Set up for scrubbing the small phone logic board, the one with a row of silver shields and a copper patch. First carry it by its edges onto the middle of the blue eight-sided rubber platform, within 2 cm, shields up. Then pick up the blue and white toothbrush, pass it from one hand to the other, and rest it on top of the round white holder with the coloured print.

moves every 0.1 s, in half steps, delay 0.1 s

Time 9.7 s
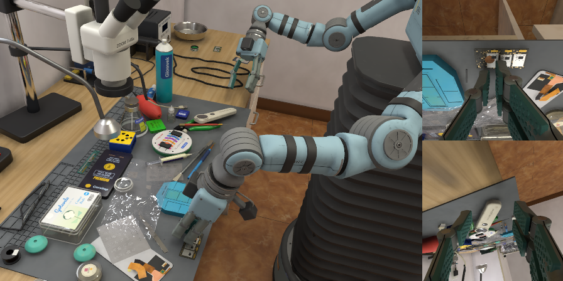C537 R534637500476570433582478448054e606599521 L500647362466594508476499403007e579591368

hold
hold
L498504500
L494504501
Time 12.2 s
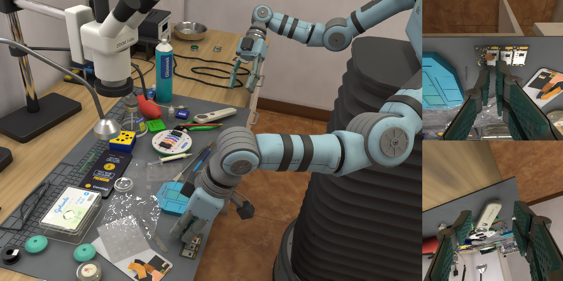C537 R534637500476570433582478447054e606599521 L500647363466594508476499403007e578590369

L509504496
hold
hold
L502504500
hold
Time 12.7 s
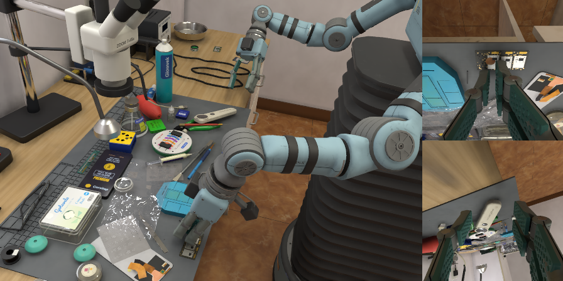C537 R534637500476570433582478448054e606599521 L501647362466594508476499403007e580591367

L502498500
L500492500
L492488501
L482488503
L474494505
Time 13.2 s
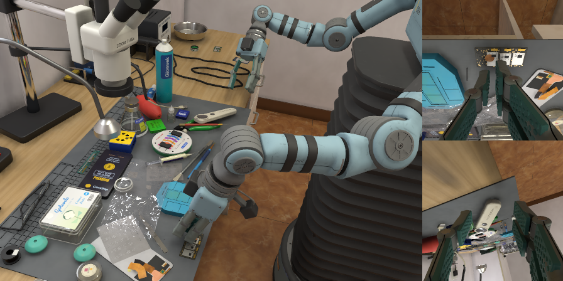C537 R534637499476570433582478448054e606599521 L500645362466594508476500403007e579591367

L472500505
L481506505
L491512504
L498512500
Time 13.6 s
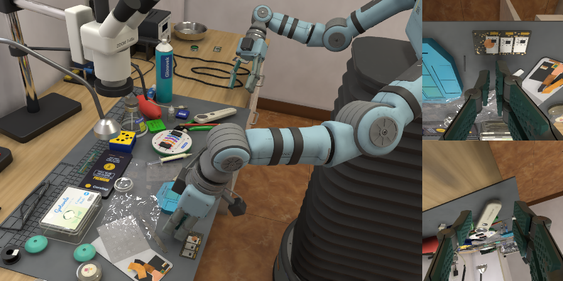C537 R534637500476570433582478447054e606599521 L495646364467594509475500403007e573587372

L500508500
L500504500
hold
hold
L504502499
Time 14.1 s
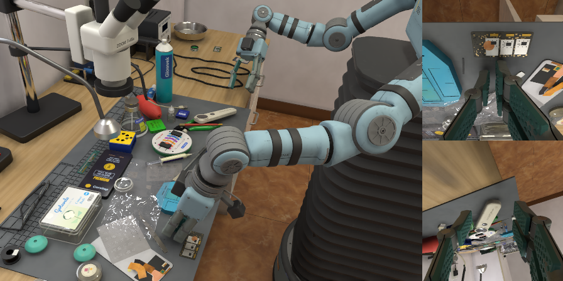C537 R534637500476570433582478448054e606599521 L495647364466594508476500403007e573587372

L508502499
L513504496
L519504495
L523504492
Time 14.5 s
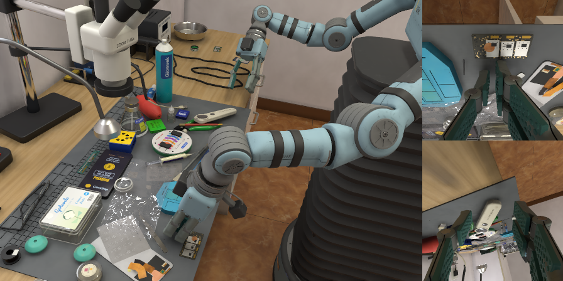C537 R534637500476570433582478448054e606599521 L496647363466594508476499403007e574588371

L523504492
L519504495
L514504498
hold
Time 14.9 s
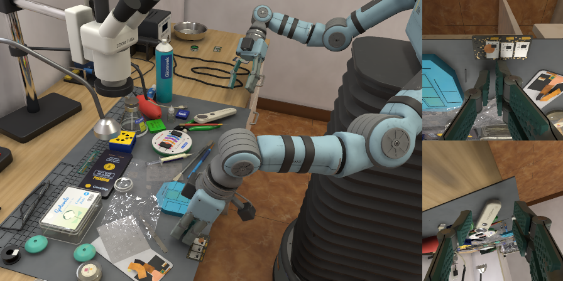C537 R534637500476570433582478448054e605599521 L500647362466594508476499403007e579591368

L506504499
hold
hold
L504498497500500498533
L507492495500500498540
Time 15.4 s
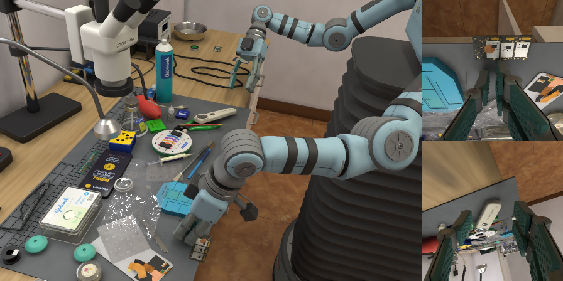C537 R534637500476570433582478448054e606599521 L501647362466594508476499403007e580591367

L520486488500500500540
L535486482502500500540
L546496475502500500533
L546506475
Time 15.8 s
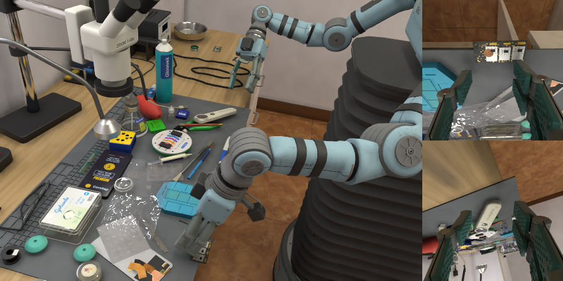C537 R534637500476570433582478448054e605599521 L505645360466594507476499403062e584592363

L530514485
L515520493
L504518499
L500512500
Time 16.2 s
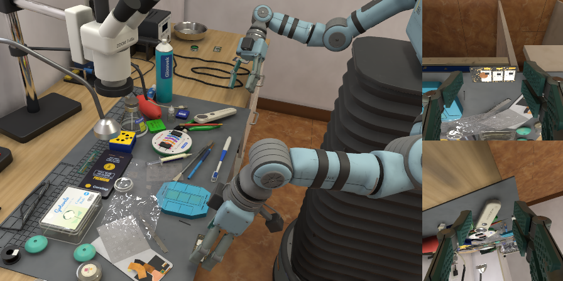C537 R534637500476570433582478448054e606599521 L511648357466594508476500403076e591592357

hold
L502500500
hold
L500500500500500500484
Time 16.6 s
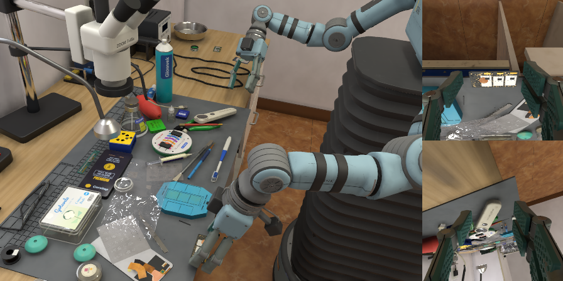C537 R534637500476570433582478448054e606599521 L511649357466594508476500403076e591593358

hold
hold
hold
hold
L500498500498500500495
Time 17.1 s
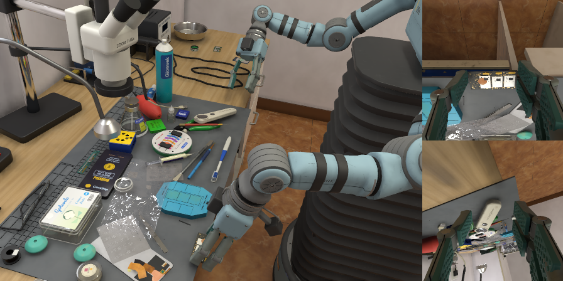C537 R534637500476570433582478448054e606599521 L511649357466594508476500403064e590593358

hold
hold
hold
L500490502
L501478506500500498500
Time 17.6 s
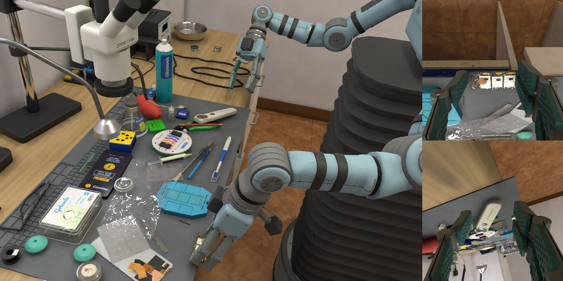C537 R534637500476570433582478448054e606599521 L511649357466594508476499403064e591593358

L494464523499500496500
L486456545501500492500
L476464571498500488500
L467476591498500488500
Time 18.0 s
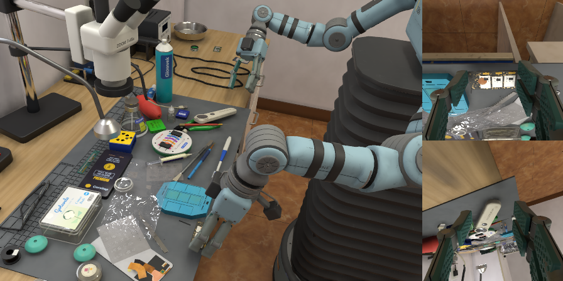C537 R534637499476570433582478448054e606599521 L510643361469595507476499403064e588592360

L463490602498500488500
L467498597498500488500
L475500578497500492500
L485500551497500496500
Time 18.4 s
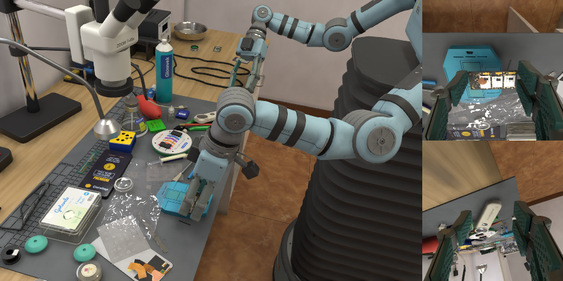C537 R534637500476570433582478447054e606599521 L503640380478597505476500403064e576593377

L494500523
hold
hold
hold
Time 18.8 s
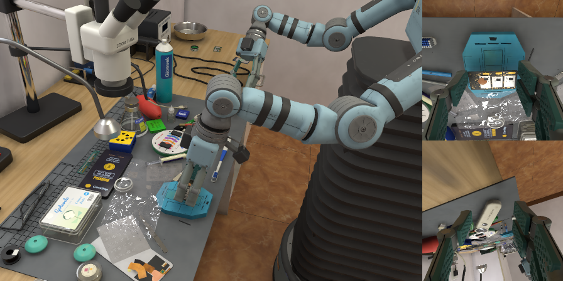C537 R534637500476570433582478448054e606599521 L501640387479598504476499403064e572592384

L498508500500500498500
L496514503499500494500
L496518503499500492500
L496520501499500494500
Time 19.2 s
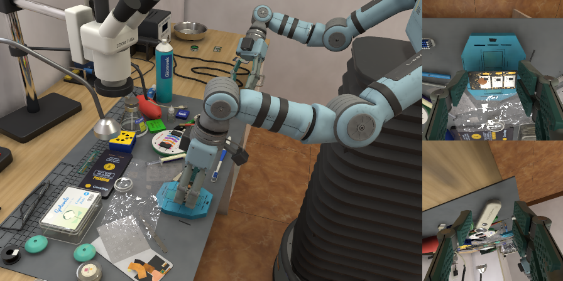C537 R534637500476570433582478448054e606599521 L501642387481598504476500403064e571591385

L498516500
L500508500498500500500
hold
L500500500500500500510
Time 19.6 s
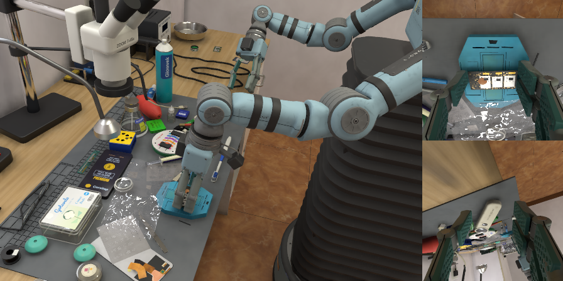C537 R534637500476570433582478448054e606599521 L500645387484599504476500403064e569590387

L500500500500500500509
hold
hold
hold
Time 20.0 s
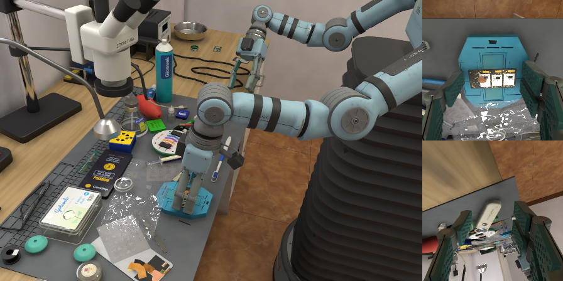C537 R534637500476570433582478448054e606599521 L500645387484599503476499403073e569590387

hold
R500498498 L502490502
R499498496498498502497 L502480502500502500495
R496496491497496505500 L503474506500510498500
R496494489497496507500 L504476513498518498494
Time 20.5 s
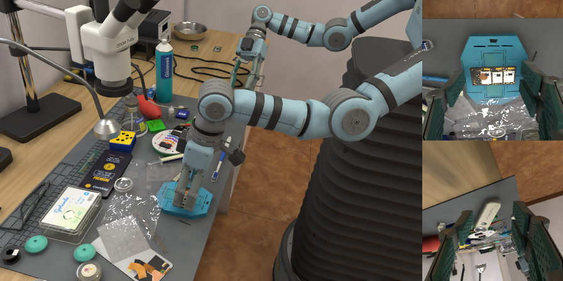C537 R534636499476570432583479449051e605599521 L500642387484599503475499403068e570590386

R494492487497496507500 L508484521495526497500
R495492485497494507496 L510494525495532497496
R495492485497494507500 L511498527495536497500
R495494485497496507500 L513500526495536497496
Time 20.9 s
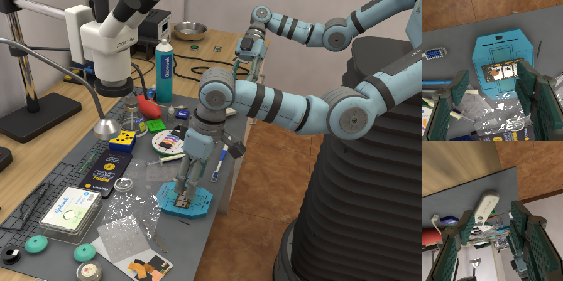C537 R533635496475567430586481452047e605599520 L502640392486599503456497410061e569590388

R493492485495496507500 L513500526495536497500
R495492485495494507497 L513500526495536497497
R495492485497494507500 L513500526495536497500
R495492485497496507500 L513500526495536497496
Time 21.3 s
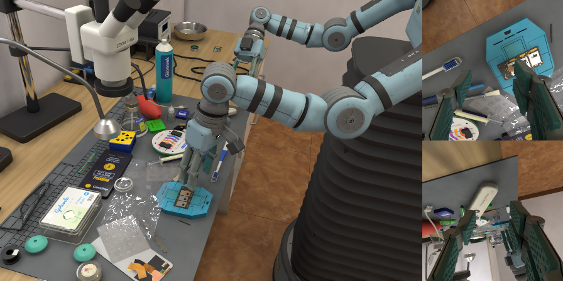C537 R531633493475564427588484456044e604599519 L505640397489599503434495425054e570592391

R493492485495496507500 L513500526495536497500
R495492485495494507496 L515500526495536497496
R496490487497494507500 L515500526497536496500
R496490487497496507500 L515500526497536496496
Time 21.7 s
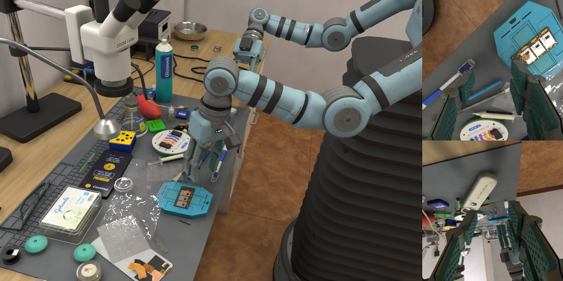C537 R530632489475561424591488460040e603598518 L507640403491600502417494445046e571593395

R495492485497496507500 L514500524497536496500
R495492483495496507497 L515500526497536496496
R495490485495494509500 L515500526497536496500
R495490485495494509500 L515500526497536496497
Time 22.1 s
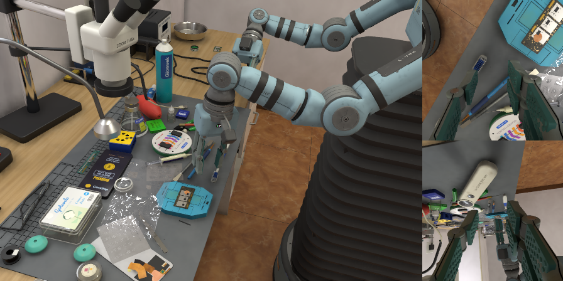C537 R529630486474557422592491463037e602598517 L510640408494600502405495469039e572595398

R495492485497496507500 L514500524497536496500
R496492487497496507496 L514500524497536496496
R496490487497496507500 L516500523499536496500
R495490485495496507500 L516500523499536496500
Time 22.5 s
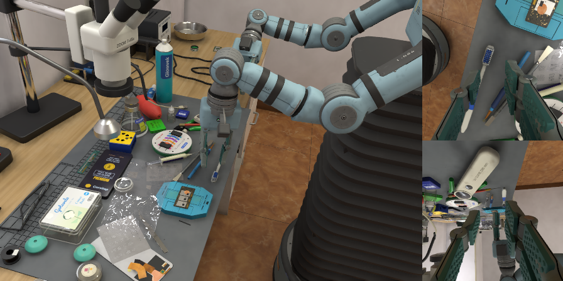C537 R528628483474554420594495467033e602597515 L513640413497600501400497495032e573596402

R495490485495496507500 L516500523499536496500
R496492487497496507500 L516500522499532496500
R498494490499498506500 L511500514500524498500
R499496494499498504500 L508500511500516498497
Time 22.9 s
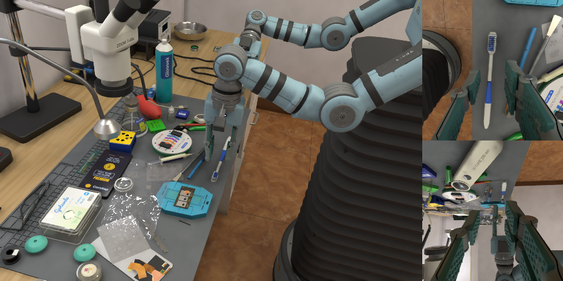C537 R527627480474551418595499469033e601597514 L516640418499600501402499519032e574597406

R499498496 L505500505500508498500
hold
L500500500500500500500
hold
hold
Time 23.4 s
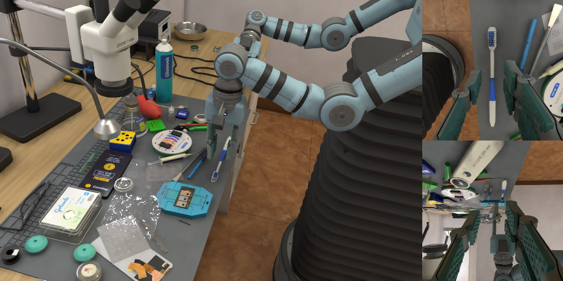C537 R527626479474550418595500470033e601597514 L517640419500600500403500525029e574597407

hold
L500512502500500500497
L501524504
L501536504
L501538504
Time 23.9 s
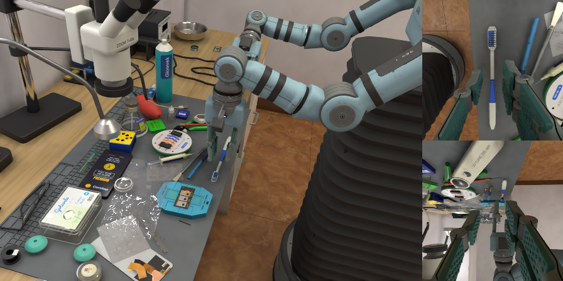C537 R527626479474550418595500470033e601597514 L517642419500600500403500525026e575598407

L501528504
L500516502
hold
hold
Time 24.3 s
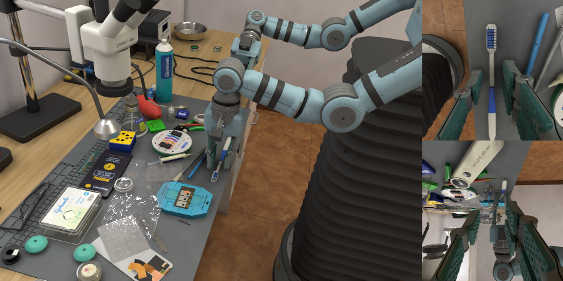C537 R527626479474550418595500470033e601597514 L517648420500600500403500525026e576598408

L502500500
L502500500500500500474
hold
hold
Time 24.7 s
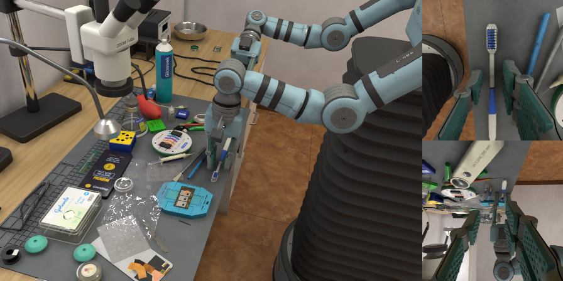C537 R527626479474550418595500470033e601597514 L517649420500600500403500525025e576599407

hold
hold
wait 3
R499500494 L500488502
R496502489 L499474504
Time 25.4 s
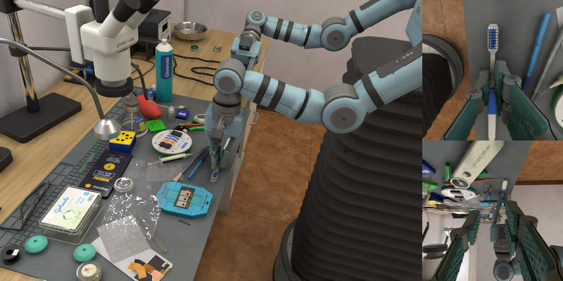C537 R527626479474550418595500470033e601597514 L517649420500600500403500525005e576599407

R494506477 L496454513500502500500
R490510467 L493442528500504500500
R489512463 L486444549500506498500
R488512468 L481458562500506498500
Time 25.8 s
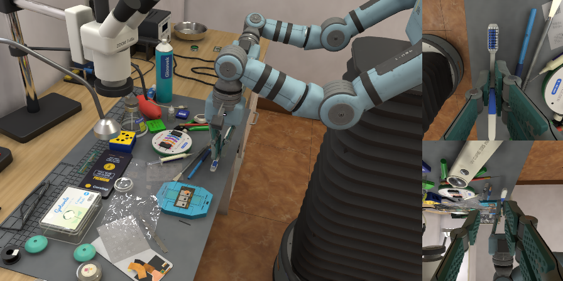C537 R526628475474550417595500470033e600596511 L517640422499600500403499526005e574597410

R492510475 L482470560500506500500
R495506485 L487482543500506502500
R498500490 L494490523
hold
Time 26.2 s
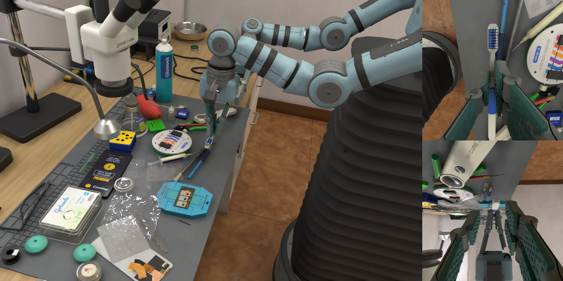C537 R524630469474550417595500470033e598594508 L513634434500600499405500530005e570590418

hold
hold
R499504494500500500497
R496508489500500500496
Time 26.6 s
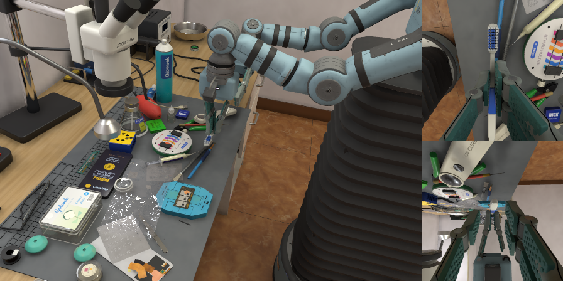C537 R524629469474550418595500470033e598594508 L513633435499600500405499531005e570589419

R494514477
R493518471
R492518469 L500500500
R492514475
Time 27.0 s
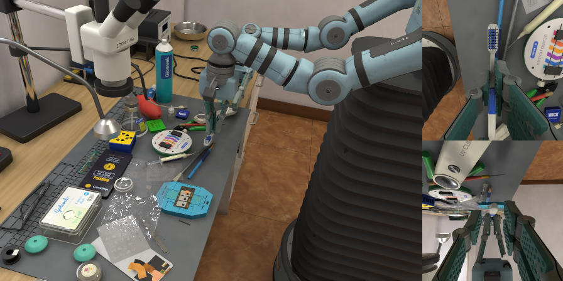C537 R523632464474550417595500470029e596593506 L513633435499600500405499531005e570589419

R493510481
R496506489
R499502496
hold
